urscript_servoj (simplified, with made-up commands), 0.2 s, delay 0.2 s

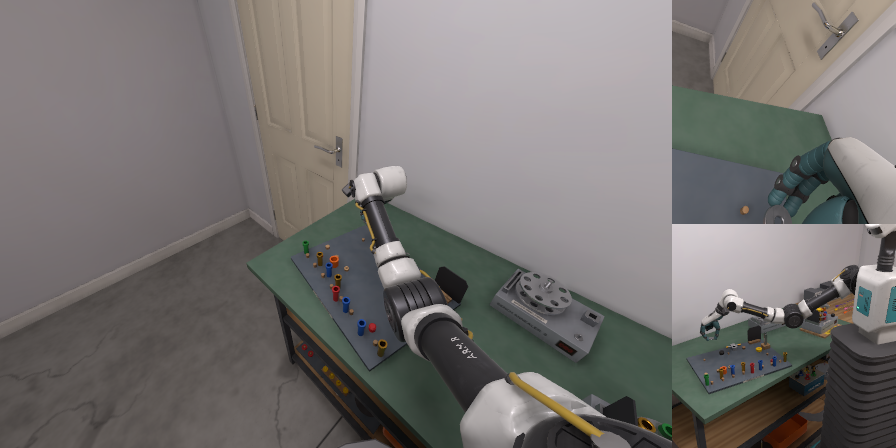R joints 50 15 62 7 -75 6, 660 -384 1007, 0 0 -100, 97 -23 0, 22, tips 15 27 124, 24 63 125, 6 64 126, -10 43 56, -22 42 51. Torso joints 409. Base. Head -22 38. Camera 77 -37 1524, 72 -29 -62, -38 -93 0
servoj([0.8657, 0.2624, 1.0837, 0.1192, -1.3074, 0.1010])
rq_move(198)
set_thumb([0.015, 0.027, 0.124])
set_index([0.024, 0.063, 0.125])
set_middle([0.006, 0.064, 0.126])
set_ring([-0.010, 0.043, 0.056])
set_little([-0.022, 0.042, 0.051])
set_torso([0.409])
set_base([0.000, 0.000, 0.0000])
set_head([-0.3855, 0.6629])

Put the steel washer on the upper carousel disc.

servoj([0.8644, 0.2638, 1.0859, 0.1205, -1.3083, 0.1013])
rq_move(236)
set_thumb([0.015, 0.036, 0.122])
set_index([0.023, 0.061, 0.125])
set_middle([0.007, 0.059, 0.124])
set_little([-0.021, 0.042, 0.052])
set_base([0.000, 0.000, -0.1142])
